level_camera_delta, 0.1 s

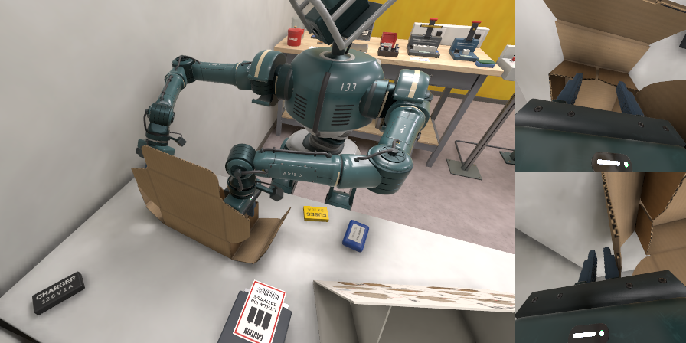R -335 534 563, -25 86 -44, 87 0 -49, 14. L -37 543 412, -1 100 0, -48 -1 -88, 62. Base. Camera 628, 0 66 75, 100 0 0

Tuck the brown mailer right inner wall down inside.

R526482484500500500514 L501512500502500498501 B500500500
